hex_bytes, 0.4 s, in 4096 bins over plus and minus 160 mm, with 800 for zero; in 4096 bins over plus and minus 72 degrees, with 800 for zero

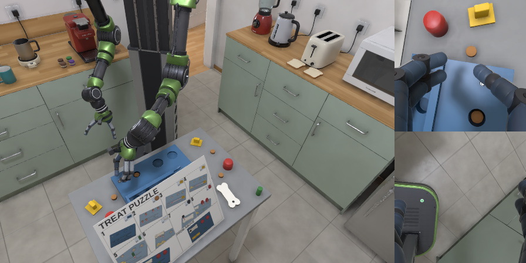R -488 1016 963, -27 92 -28, -95 -29 -6, 126, tips 0 -75 146, 12 74 147, -12 74 147. L -274 856 585, -27 82 -49, -67 21 72, 31, tips 0 24 146, 12 -24 147, -12 -23 147. Base. Camera 1826, 3 71 70, 100 -4 0

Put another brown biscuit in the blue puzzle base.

7FE8048028008008000008008008008008008008008008009908008CA792773853C12800800800800800800800800800800800800
